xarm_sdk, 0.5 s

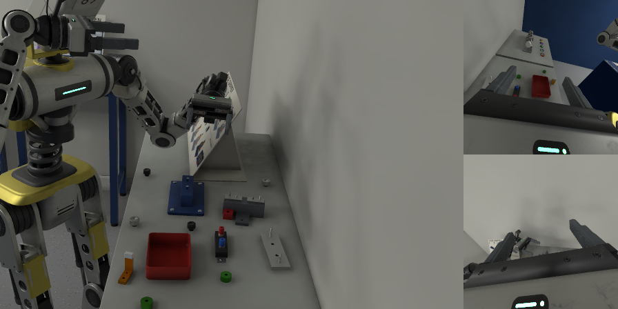R 353 -64 570, 53 84 -7, 84 -54 -5, 110. L 392 210 295, 49 -83 -25, -85 -52 6, 94. Base. Camera 1128 -868 821, -47 78 -42, 83 55 8
right.set_servo_cartesian([353.1, -63.7, 570.2, -145.5, -85.1, 23.1])
right.set_gripper_position(850)
left.set_servo_cartesian([391.9, 209.7, 295.2, 166.4, -75.2, -45.3])
left.set_gripper_position(726)
base.move(0.0, 0.0, 0.0)

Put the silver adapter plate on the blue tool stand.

right.set_servo_cartesian([353.1, -63.4, 570.3, -145.3, -85.1, 23.0])
left.set_servo_cartesian([482.9, 210.8, 211.4, 173.2, -67.1, -48.0])
left.set_gripper_position(657)
base.move(-0.3, 0.0, 0.0)
